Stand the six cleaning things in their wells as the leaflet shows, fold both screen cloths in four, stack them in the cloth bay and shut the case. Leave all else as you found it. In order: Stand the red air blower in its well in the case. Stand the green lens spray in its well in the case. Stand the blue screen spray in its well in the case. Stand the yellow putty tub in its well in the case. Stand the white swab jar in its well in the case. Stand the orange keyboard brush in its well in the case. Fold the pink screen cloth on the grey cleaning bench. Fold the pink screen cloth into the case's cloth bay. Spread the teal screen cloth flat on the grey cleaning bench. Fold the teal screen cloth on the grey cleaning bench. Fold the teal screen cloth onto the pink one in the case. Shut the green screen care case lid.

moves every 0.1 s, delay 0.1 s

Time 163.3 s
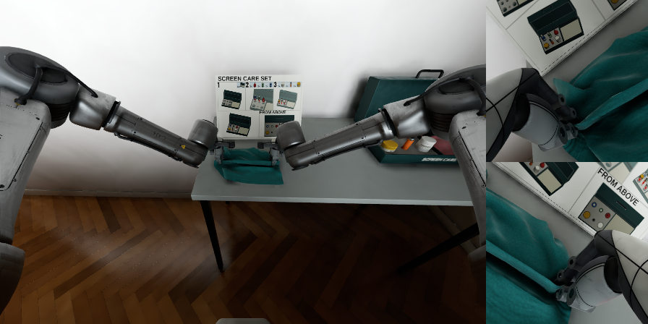C542 R532627393500600500503500600000t517542634i527553635m506553635r489544566e600533327 L474627394500600500498500400000t517457634i527447636m506447634r489456565e410528327 E500542

Rt505540479r500501497 Lt505461479r500499497
Rt505540479r500501497 Lt505461479r500499498
Rt505540479r500501497 Lt505461479r500499498
Rt505540479 Lt505461479r500498499
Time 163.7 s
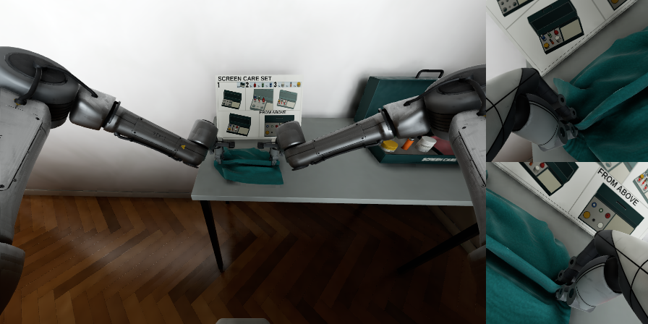C542 R532627393500600500503500600000t517543634i526553635m506553635r489545563e600533327 L474627394500600500498500400000t517457634i527447636m507447634r489455561e410528327 E500542

Rt505540478r500501499 Lt505461479
Rt505540478r500501499 Lt505461479
Rt505540478 Lt505461479
Rt505540478 Lt505461479
R500499499t505540478 L499500499t505461479
R500486499t505540478 L499486499t505461479
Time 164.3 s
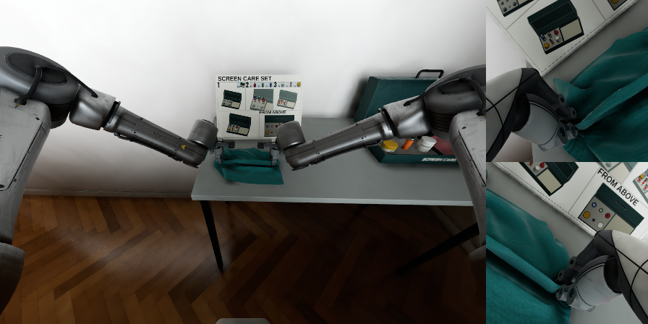C542 R532627393500600500503500600000t517543634i526553635m506553635r489546560e600533327 L474627394500600500498500400000t517457634i527447636m507447634r489453560e410528327 E500542

R500471499t505540478 L500471499t505461479e502477495
R500460498t505540478 L500459498t505461479e503468492
R500460497t505540478 L500460497t505461479e502472492
R500474498t505540478 L500475498t505461479
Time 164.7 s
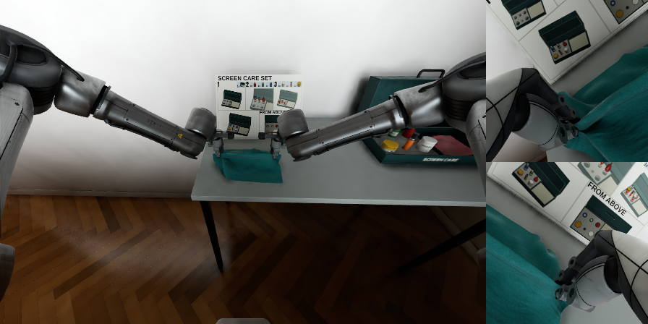C542 R532615392500600500503500600000t517543634i526553636m506553635r489546560e601526324 L474615393500600501498501400000t517457634i527446636m507447635r489453560e409520324 E500542

Rt505540478 L500491500t505461479
Rt505540478 Lt505461479i492522489
Rt505540478 Lt505461479
Rt505540478 Lt505461479
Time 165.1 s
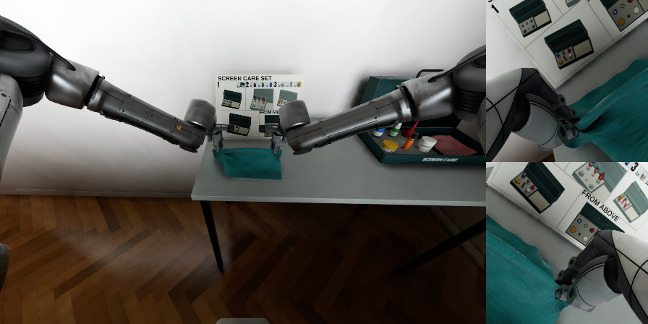C542 R532611392500600500503500600000t517543634i526553636m506553635r489546560e601522323 L474612394500600500498500400000t517457634i527446636m507447635r489453560e409516322 E500542

Rt505540478 Lt505462479i492522489
Rt505540478 L499498498t505462479
Rt505540478 Lt505462479
Rt505540478 L499499499t505461479
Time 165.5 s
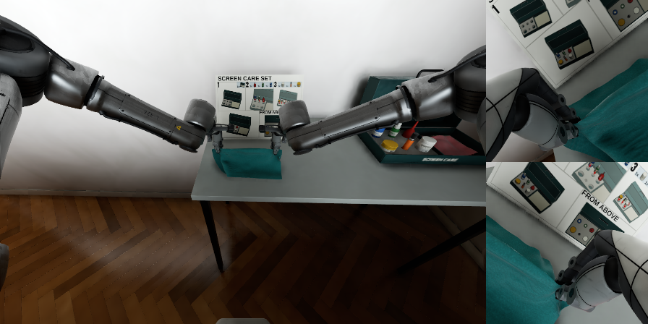C542 R532611392500600500503500600000t517543634i526553636m506553635r489546560e601522323 L474611394500600500498500400000t517457634i527446636m507447635r489453560e409516323 E500542

Rt505540478 Lt505461479
Rt505540478 Lt505461479
Rt505540478 Lt505461479
Rt505540478 Lt505461479
R499489492t505540478 L500490491t505461479
R498473480500499500500t505540478e505480490 L500473477t505461479
R498461466t505540478e511471483 L500461463500499500500t505461479
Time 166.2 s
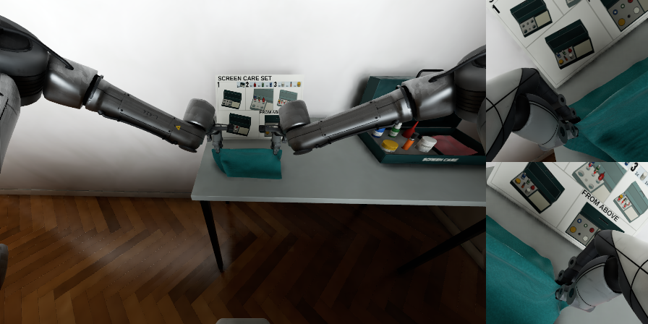C542 R532610391500600500503500600000t517543634i526553636m506553635r489546560e601521322 L474610392500600500498500400000t517457634i527446636m507447635r489453560e409515321 E500542

R499459457500498500500t505540478e513471480 L499459455500498500500t505461479
R499462455t505540478e513474480 L499462452t505461479
R499465455499498500500t505540478e512475479 L499464452499498501500t505461479
R499473465t505540478 L499472462t505461479
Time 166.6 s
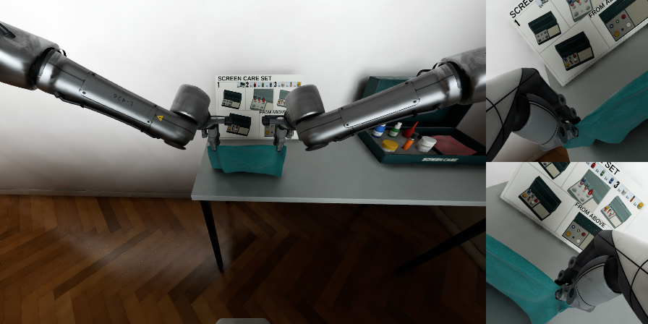C542 R532594376500600501500499600000t517543634i526553636m506553635r489546560e607510314 L474595376501600501499501400000t517457634i527446636m507447635r489453560e402502313 E500542

R499486481t505540478 L499486480t505461479
Rt505540478 L500497494499500500500t505461479
Rt505540478 Lt505461479
Rt505540478 L500500500t505461479
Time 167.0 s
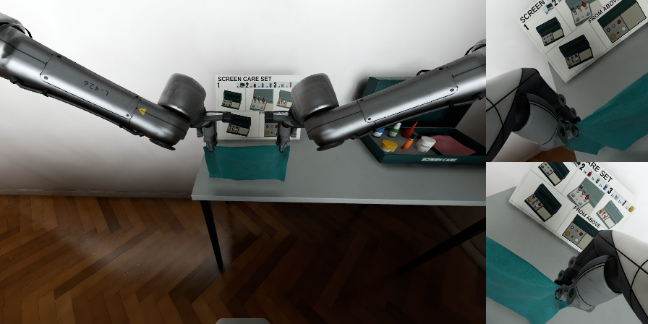C542 R531588368500600500499500600000t517543634i526553636m506553635r489546560e610505310 L474588367500600501501501400000t517457634i527446636m507447635r489453560e400497308 E500542

R500498498t505540478 Lt505461479
Rt505539478 Lt505461479
R500497498t505539478 Lt505461479
Rt505540478 Lt505461479
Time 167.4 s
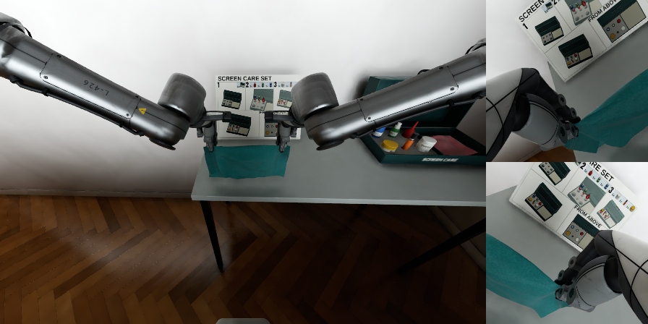C542 R531588367500600500499500600000t517543634i526553636m506553635r489546560e610504309 L474588367500600500501500400000t517457634i527446636m507447635r489453560e400496308 E500542

Rt505539478 Lt505461479
Rt505539478 Lt505461479
Rt505539478 Lt505461479
Rt505539478 Lt505461479
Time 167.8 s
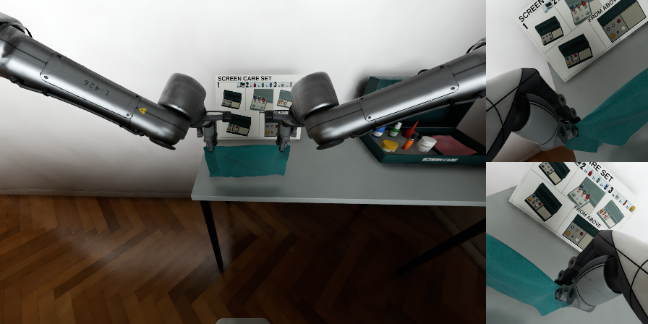C542 R532587367500600500499500600000t517543634i526553636m506553635r489546560e610504309 L474588367500600500501500400000t517457634i527446636m507447635r489453560e400496308 E500542

Rt505539478 Lt505461479
Rt505539478 Lt505461479
Rt505539478 Lt505461479
Rt505539478 Lt505461479
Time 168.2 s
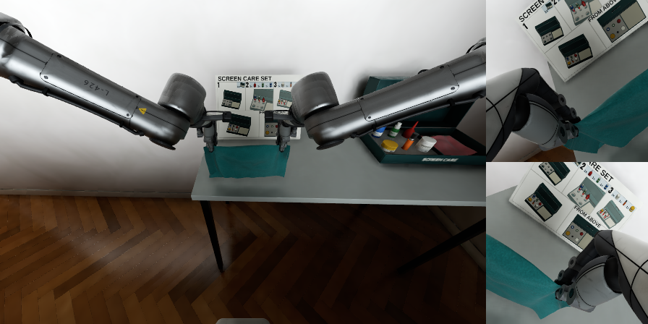C542 R532587367500600500499500600000t517543634i526553636m506553635r489546560e610504309 L474588367500600500501500400000t517457634i527446636m507447635r489453560e400496308 E500542

Rt505539478 Lt505461479
Rt505539478 Lt505461479
Rt505539478 Lt505461479
Rt505539478 Lt505461479
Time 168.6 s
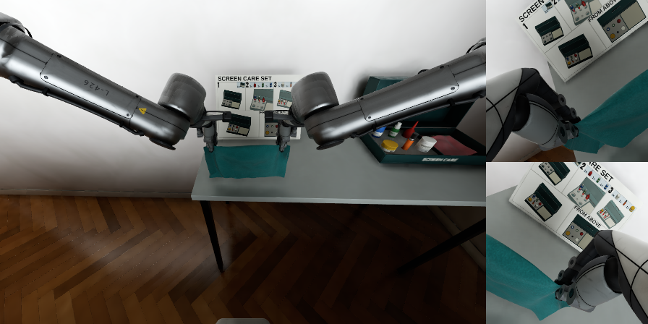C542 R532587367500600500499500600000t517543634i526553636m506553635r489546560e610504309 L474588367500600500501500400000t517457634i527446636m507447635r489453560e400496308 E500542

Rt505539478 Lt505461479
Rt505539478 Lt505461479
Rt505539478 Lt505461479
Rt505539478 Lt505461479
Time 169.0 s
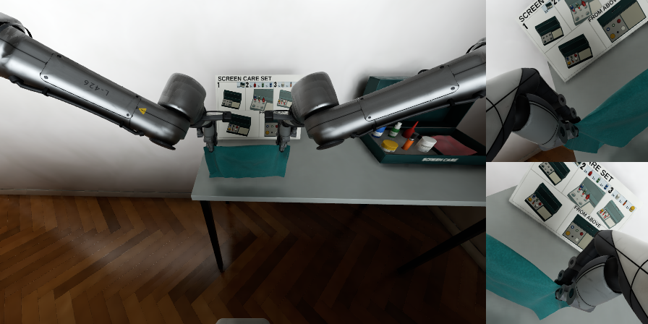C542 R532587367500600500499500600000t517543634i526553636m506553635r489546560e610504309 L474588367500600500501500400000t517457634i527446636m507447635r489453560e400496308 E500542

R500500499t505539478 Lt505461479
R501509500t505539478 L498506500t505461479
R502520501499500500500t505539478 L497514501499500500500t505461479
R502525505498500500500t505539478 L497521503498500500500t505461479
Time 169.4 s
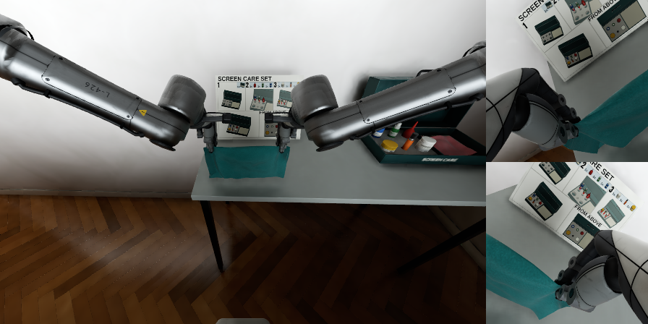C542 R532590368500600500499500600000t517543634i526553636m506553635r489546560e610505310 L474589367500600500501500400000t517457634i527446636m507447635r489453560e400497308 E500542

R502523509497500500500t505539478 L498523505497500500500t505461479e505513511
R501519511497500500500t505539478 L498524506497500500500t505461479e508514512
R501516511498500500500t505539478 L499522506498500500500t505461479e507515512
R500510508499500500500t505539478 L499515504499500500500t505461479
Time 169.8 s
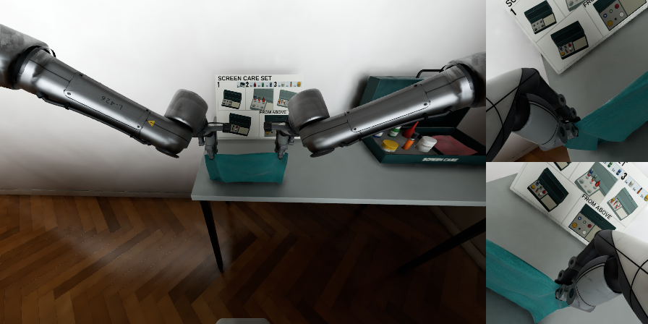C542 R532599371500600495499505600000t517543634i526554636m506553635r489546560e609511314 L473599369500600496501496400000t517457634i527446636m507447635r489453560e401502312 E500542

Rt505539478 Lt505461479
Rt505539478 L499500499t505461479
R501498498t505539478 Lt505461479
Rt505539478 Lt505461479
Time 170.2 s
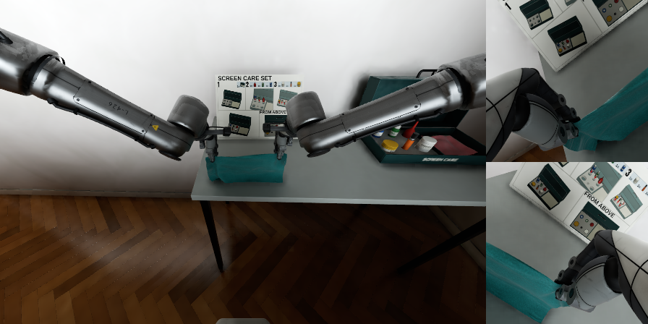C542 R532601373500600495499505600000t517543634i526554636m506553635r489546560e608512315 L473602370500600495501495400000t517457634i527446636m507447635r489453560e402505314 E500542

Rt505539478 Lt505461479
Rt505539478 Lt505461479
Rt505539478 Lt505461479
Rt505539478 Lt505461479
R500501501t505539478 L500501501499500500500t505461479
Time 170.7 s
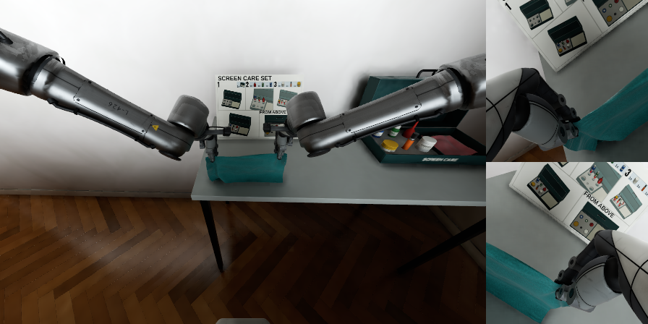C542 R532601373500600495499505600000t517543634i526554636m506553635r489546560e608513315 L473602370500600495501495400000t517457634i527446636m507447635r489453560e402505314 E500542

R500507508498500500500t505539478 L500507507498500500500t505461479
R500515517496500500500t505539478e488507511 L500514514497500500500t505461479
R500521524495500500500t505539478e484510514 L499520521495500500500t505461479
R500524528495500500500t505539478 L499523525494500500500t505461479
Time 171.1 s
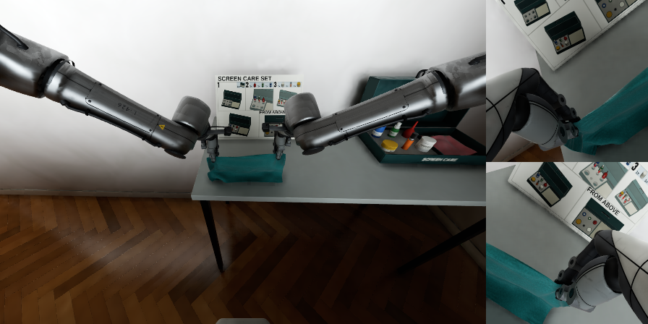C542 R532605378500600491499509600000t517543634i526554636m506553635r489546560e605514318 L473606374500600491501491400000t517457634i527446636m507447635r489453560e404507316 E500542

R500525530494500500500t505539478 L500524527494500500500t505461479
R501525530495500500500t505539478 L500523528495500500500t505461479
R500523530495499500500t505539478 L500523530495500499500t505461479e522519516
R500521527496500500500t505539478 L499521529496500499500t505461479
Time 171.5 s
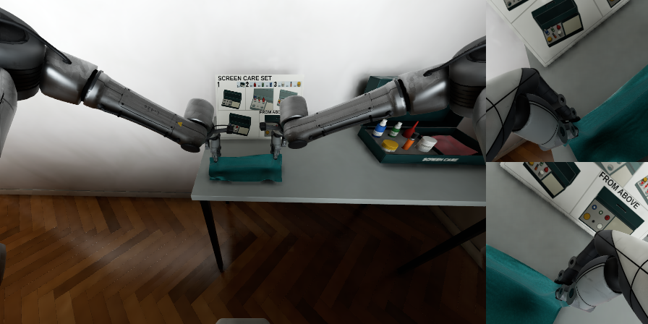C542 R532616390500598482499518598000t517543634i526554636m506553635r489546560e598520323 L473616385500598482501482402000t517457634i527446636m507447635r489453560e410513322 E500542

R500517523497500500500t505539479 L499516526497500500500t505461479
R500512516498500500500t505539478 L500511518498500500500t505461479
R500504508t505539478 L500504509t505462479
Rt505539478 Lt505462479
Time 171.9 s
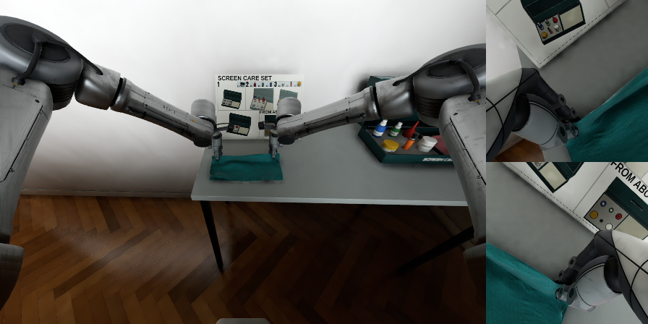C542 R532623398500597477499523597000t517543634i526554636m506553635r489546560e591527328 L473623394501597477501477403000t517457634i527446636m507447635r489453560e417519326 E500542

Rt505539478 Lt505461479
Rt505539478 Lt505461479
Rt505539478 L500500499t505461479
Rt505539478 Lt505462479
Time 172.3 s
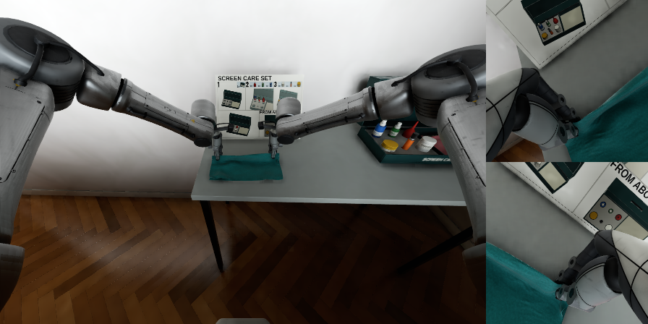C542 R532622399501597477499523597000t517543634i526554636m506553635r489546560e591527328 L473622395501597478501478403000t517457634i527446636m507447635r489453560e417520327 E500542

Rt505539478 Lt505462479
Rt505539479 Lt505462479
R501499500t503527487i496489495m499492494r500500502e495501502 L499499501t503474487i495512494m499508493r500501502
R501498503t498499498i500511501m501514500r500498506 L499498503t498503498i499490500m500486500r500501505
R500491505502500500500t496475500i502527501m501529501r500499508 L500492504502500500500t495526501i501472501m500471501r500503509
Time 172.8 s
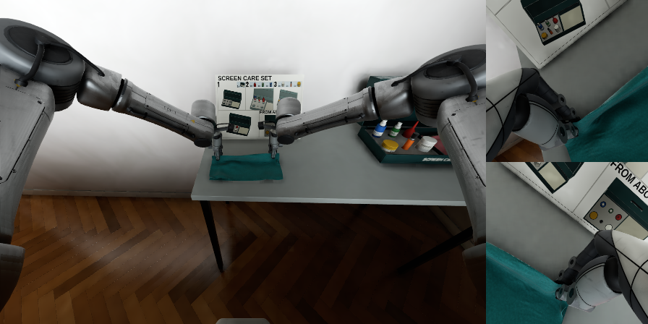C542 R532622399501597477499523597000t517543634i526554636m506553635r489546560e590527328 L473623395501597478501478403000t517456634i527446636m507447635r489453561e418520327 E500542

R499482504504500500500t495469500i501527499r500500507 L500482504504500500500t495532501i499473500m500474501r500501506
R499468499507498500500i498518499m501522501r500499506 L500468502507502500500i499480499m500479500r500501505e496484494
R499458494509494501500t498490500i498510499m500509500 L501458499509505500500t499509500i498490499r500501503e492478490
R498461489509489501500 L502462497508511500500i499496499m500496500e490482490
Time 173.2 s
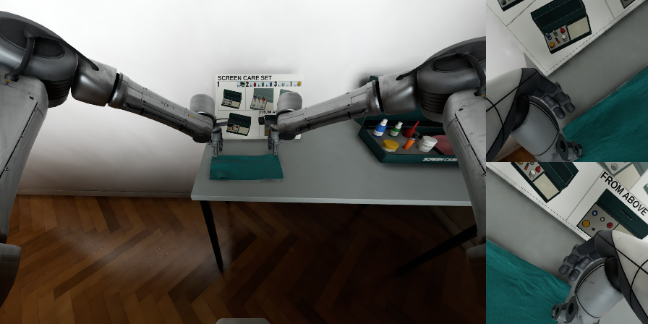C543 R532616400501598483498518598049t513517634i526582636m507583636r489545570e592523326 L473616397500599483500483401050t513484634i526418636m507418635r489455569e416516325 E500542

R498473485506485501500 L502473497506515499500t500499500i500498500e488491492
R498484483504483500500 L501483499504518499500e489496494
R497489483502482501500 L502489499503518499500e492498496
R498492482501482501500 L502491498502518499500
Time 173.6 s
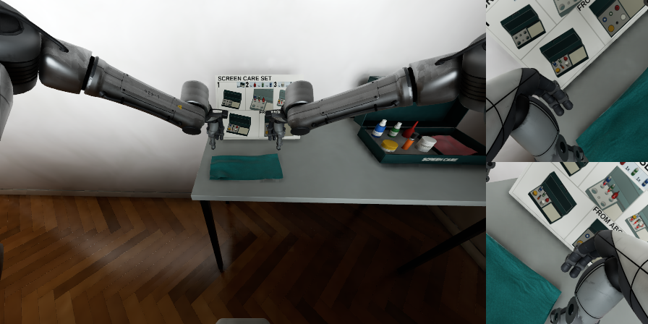C542 R531604396502600493479507598056t513514634i525586636m507587636r489544571e600517322 L473604398499600493481492402055t513485634i526413635m507414635r489457571e411510321 E500542

R498492482501482501500 L502492497502518499500
R498493482501482501500 L502493497502518499500
R498494482501482501500e508495493 L502494497501518499500
R498494482501482501500e506492493 L502494497501518499500
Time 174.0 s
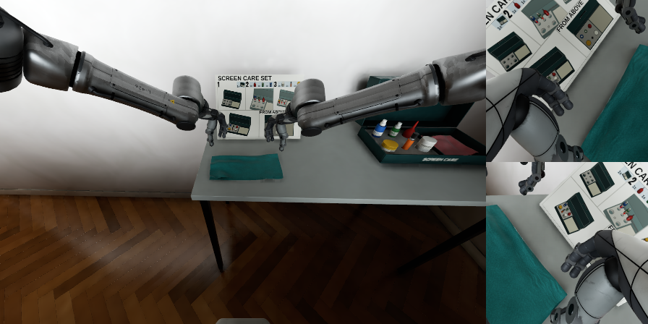C542 R531600389502600496454505589056t513515634i525587636m507587636r489544571e606515317 L474601397498600496456496410055t513485634i526413635m507414635r489457571e408509319 E500542

R498494482501481501500e504491493 L502494497501518499500
R497494482501481501500e503492494 L501494497501518499500
R498495482501482501500e502492494 L501494497501518499500
R497494482501482501500 L501494498501518499500
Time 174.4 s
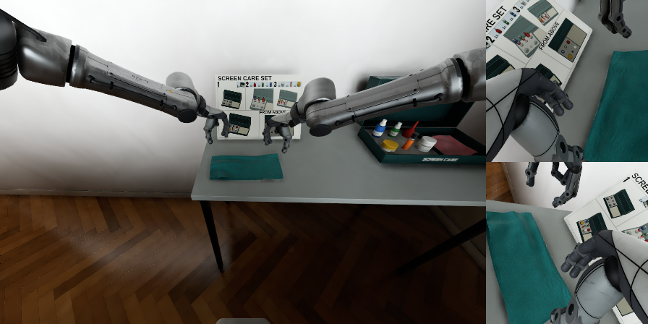C542 R530598383502600499432502574056t513515634i525587636m507587636r489544571e609511313 L475599397499600498434497425055t513485634i526413635m507414635r489457571e407509318 E500542

R498494482500482501500 L502495497501518499500
R497494484500485501500 L501495497501516499500
R498495487500488501500 L501495498501513499500
R499498492500493500500 L501497498501508499500e500510504
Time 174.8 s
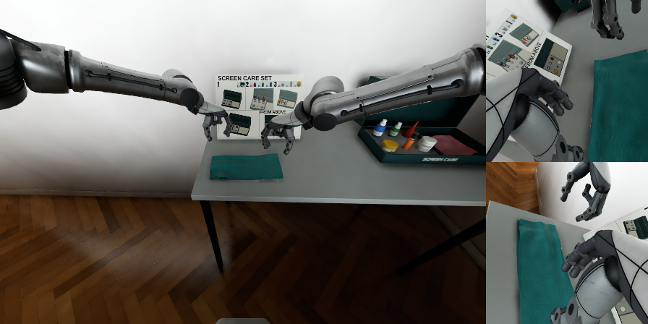C542 R529596376500600500416500555056t513515634i525587636m507587636r489544571e611508310 L476597396500600500418500443055t513485634i526413635m507414635r489457571e401517319 E500542

R500499496500497500500 L501498498500503500500
hold
hold
hold
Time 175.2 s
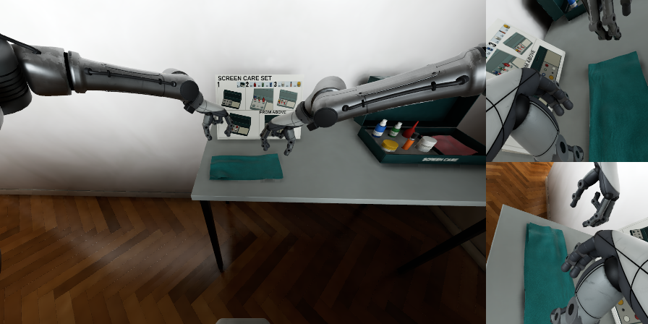C542 R529596374500600501413500549056t513515634i525587636m507587636r489544571e613509310 L476596396500600500414500449055t513485634i526413635m507414635r489457571e401518319 E500542

hold
R499500499 L500500499
R499501500 L500500500
hold
hold
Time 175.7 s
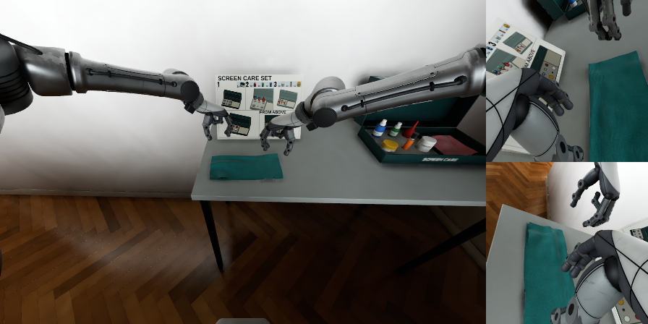C542 R529596375500600500413500549056t513515634i525587636m507587636r489544571e612509310 L476596397500600500414500449055t513485634i526413635m507414635r489457571e401519320 E500542

hold
R499500498500499500500 L501500499500501500500
R493504499500496500500 L506504499500504500500
R486509500500491500500 L513509500500507500500
R479514502500487500500 L520514500500511500500
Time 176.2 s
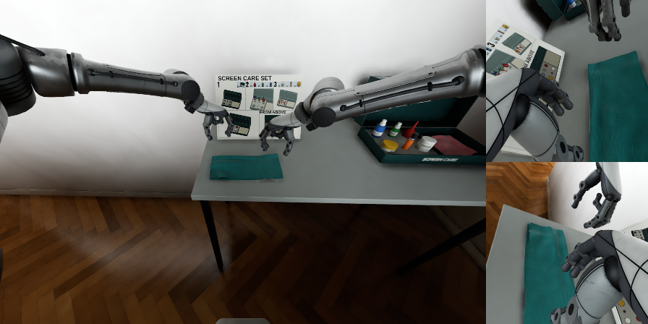C542 R528597375500600500412500547056t513515634i525587636m507587636r489544571e612510312 L477597397500600500413500451055t513485634i526413635m507414635r489457571e402520321 E500542

R474517502500484500500 L525516501500513500500
R472518502500483500500 L527518501500514500500
R472518501500482500500e479531523 L528518501501515500500
R472518501500482500500e477531522 L528518500501515500500
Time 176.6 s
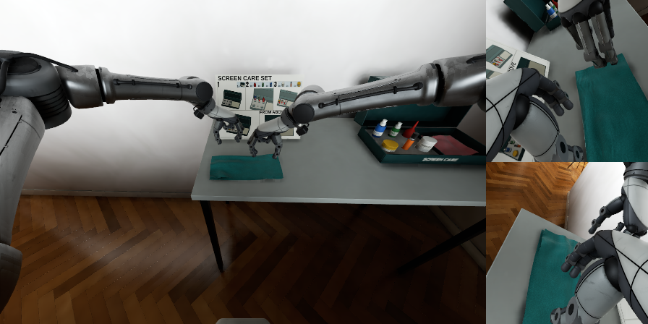C542 R518604376500600500404500527056t513515634i525587636m507587636r489544571e606520319 L487604397500600500406500467055t513485634i526413635m507414635r489457571e408530326 E500542

R472518501500482500500e475533521 L527518500500514500500
R474523501500484500500e475535519 L525523500500513500500
R477529501500486501500e475536517 L522529500500512500500
R485533501501491501500 L514533500500508500500
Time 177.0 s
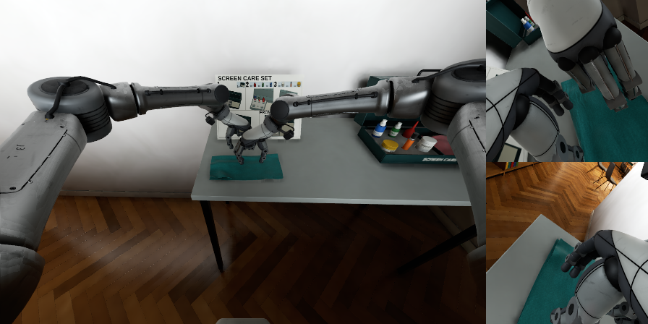C542 R507612376500600500400500502056t513515634i525587636m507587636r489544571e596532327 L498612398500600500401500487055t513485634i526413635m507414635r489457571e420541331 E500542

R494533499501496500500 L506533499
R500525498 L501525498
R500515498 L499514498e505510500
L500505498
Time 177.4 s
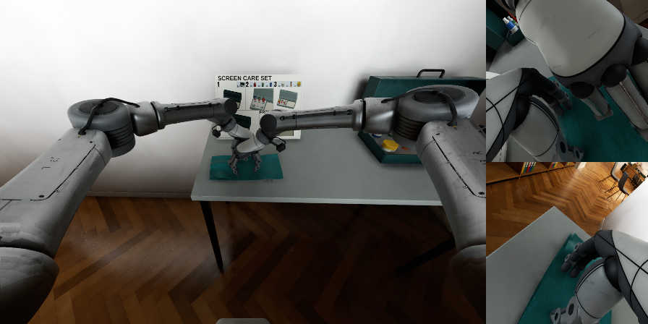C542 R503626376500600500400500494056t513515634i525587636m507587636r489544571e592543330 L502626398500600499400500494055t513485634i526413635m507414635r489457571e426551333 E500542

hold
hold
L499501499500500500500m500499501
R500502499
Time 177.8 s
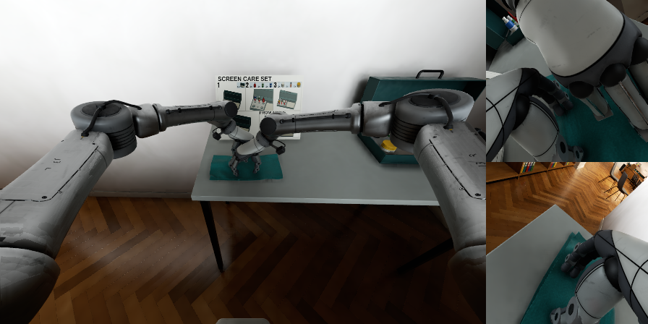C542 R503627377499600500400499494056t513514634i525586635m507586635r489544571e592544331 L502627399500600500400500494055t513485634i526414635m507414635r489457571e426552333 E500542

Rt500501500m500501500
Rt501503500i500499500m500498500 L499502499t500498500i500502500m500501500
Rt501506500i500495500m500495500 Lt501495500i500505500m500505500
L499503499
R501503499t501505500i500495500m500495500 Lt501495500i500505500m500505500
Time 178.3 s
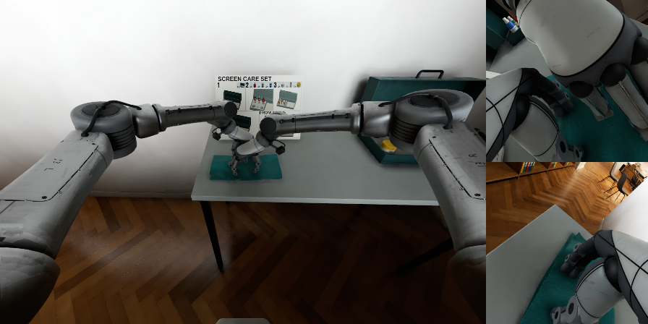C542 R502627377499600500400499494050t513517634i525584635m507583635r489544571e591544331 L502627399501600500400501494050t513483634i526416635m507417635r489457571e426552333 E500542

Rt501504500i500495500m500495500 Lt501496500i500505500m500505500
Rt501504500i500495500m500495500 Lt501496500i500505500m500505500
Rt501504500i500495500m500495500 Lt501496500i500505500m500505500
Rt501505500i500495500m500495500 Lt501496500i500505500m500505500
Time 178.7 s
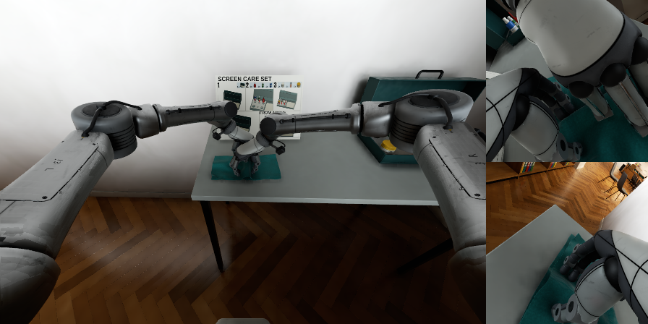C542 R503627377499600500400499494042t514521634i526580635m507578635r489544571e591544331 L502627399501600500400501494042t514479634i526421635m507422635r489457571e426552334 E500542

Rt501505500i500495500m500495500 Lt501496500i500505500m500505500
Rt501505500i500495500m500495500 Lt501496500i500505500m500505500
Rt501505500i500495500m500495500 Lt501496500i500505500m500505500
Rt501505500i500495500m500495500 Lt501496500i500505500m500505500
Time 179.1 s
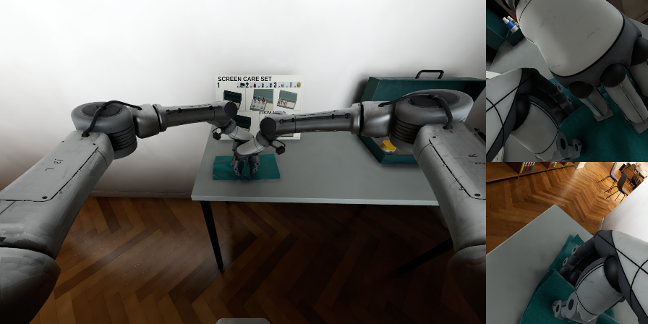C542 R503627377499600500400499494032t514525634i526575635m507572635r489544571e591544331 L502627399501600500400501494033t514476634i526426635m507428635r489457571e426552334 E500542

Rt501505500i500495500m500495500 Lt501496500i500505500m500505500
Rt501506500i500495500m500495500 Lt501496500i500505500m500505500
Rt501506500i500495500m500494500 Lt501495500i500505500m500505500
Rt501506500i500495500m500494500 Lt501495500i499505500m500505500
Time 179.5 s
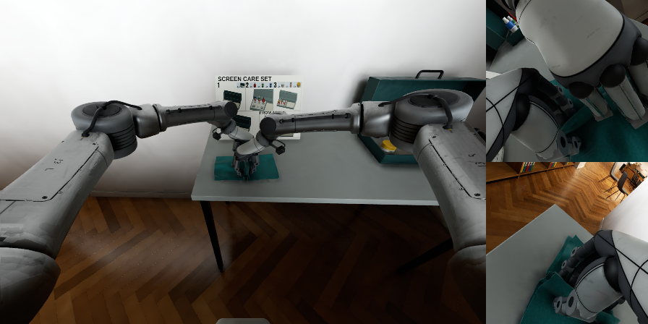C542 R503627377500600500400500494021t515530635i526569635m507566636r489544571e591544331 L502627399500600500400500494023t515472634i526432635m507434635r489457571e426552334 E500542

Rt501506500i500495500m500494500 Lt501495500i499505500m500505500
Rt501506499i500495500m500494499 Lt501495500i500505500m500505500
Rt501507499i500495500m500494499 Lt501495500i500506500m500505500
Rt501503499i500495500m500494499 Lt501494500i500506500m500505500
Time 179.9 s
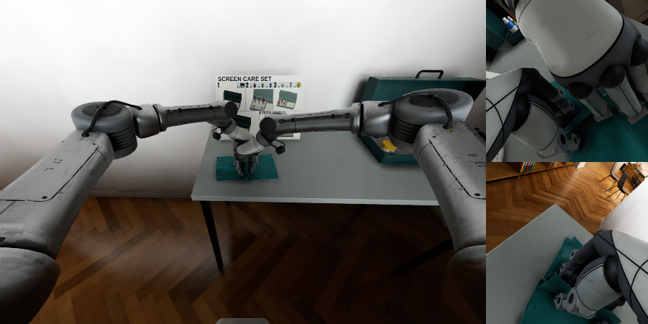C542 R503627377500600501400500494012t516534635i526563635m507561636r489544571e591544331 L502627399500600500400500494014t515468635i526437636m507439636r489457571e426552334 E500542

Ri500495500m500499499 Lt501493500i499507500m500506500
Ri500495500 Lt501493499i499508499m500506499
Ri500495500 Lt501492499i500508498m500501499
Ri500495500 Lt501493499i500507498
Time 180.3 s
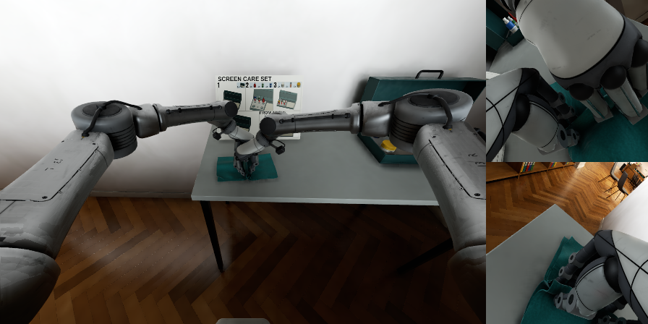C542 R503627377500600501400500494008t516534635i526557636m507560635r489544571e591544331 L502627399501600500400501494004t516464635i526444636m507444636r489457571e426552334 E500542

Rt501509498i499496499m499496499 Lt501490497i498505498m499505498
Rt503524492i497490495m499489495r500500497 Lt503476491i495512495m499514494r500500497
Rt505538483i495485492m499482491 Lt505463482i494518491m498520489
Rt505541480i495484491m499481489r500500497 Lt505461479i494521490m497519488r500500497
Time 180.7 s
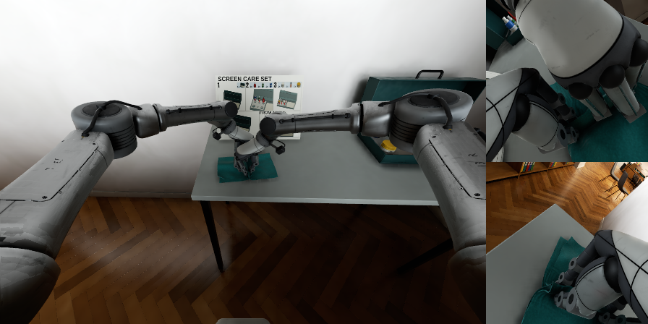C542 R503627378500600501400500494002t516537634i525551635m506557635r489544570e591544331 L502627399500600500400500494000t517461634i525446636m508446635r489457570e426552334 E500542

Rt505541480i494484491m500483490r500500497 Lt505461480r500500497
Rt505540480r500500497 Lt505461480m497519489r500500497
Rt505539481i493482491m500483490r500500497 Lt505461480i494521490r500500497
Rt505538481i493481491r500501497 Lt505460479m497520488r500499497
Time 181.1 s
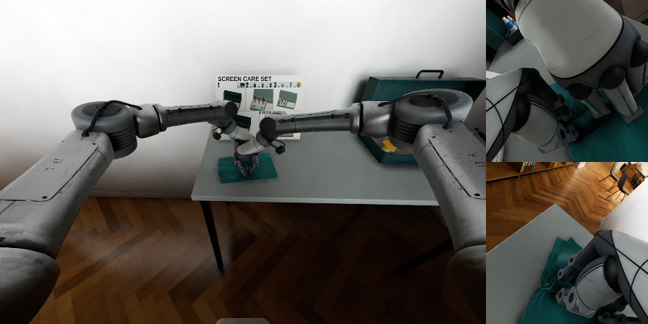C542 R503627378500600501400500494000t517539633i527553635m506556635r489544566e591544331 L502627399500600499400500494000t517461634i525446636m507446635r489457566e426552334 E500542

Rt505539481r500501497 Lt505460479i493521489r500499497
Rt505539480m498481489r500501497 Lt505460479r500499497
Rt505539480i493480490r500501497 Lt505460479
Rt505539480 Lt505460479i492520490r500499498
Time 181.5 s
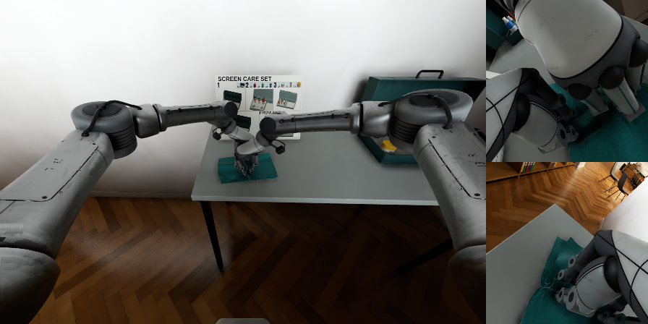C542 R503627378500600501400500494000t517539634i526553635m507556635r489545562e591544331 L502627399500600500400500494000t517460634i527447635m507446635r489455562e426552334 E500542

Rt505539480r500501499 Lt505460479
Rt505540480 Lt505460479r500498499
Rt505540480 Lt505460479
Rt505540480 Lt505460479
R500499498t505540480 L499499500t505460479
R500488498t505540480 L499487500t505460479
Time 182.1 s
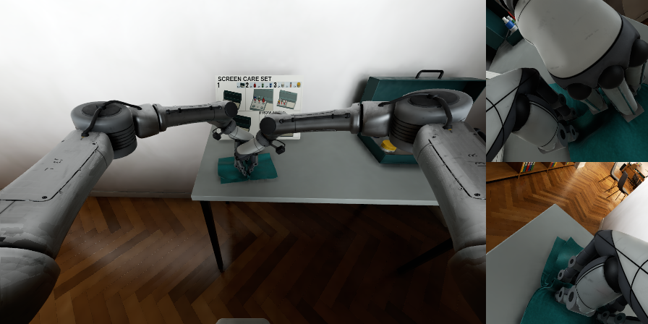C542 R503627378500600501400500494000t517540634i526554636m506556635r489546561e591544331 L502627399500600500400500494000t517460634i527447635m507446635r489453560e426552334 E500542

R500473498t505540480i493479490e501484498 L498472500t505460479
R498456498t505539480 L497455499501500500500t505460479e496475498
R496447497501501500500t505540479m498480488 L494446499502500500500t505460479e494470497
R492445498502501500500t505540479 L491443499503500500500t505460479e492469496
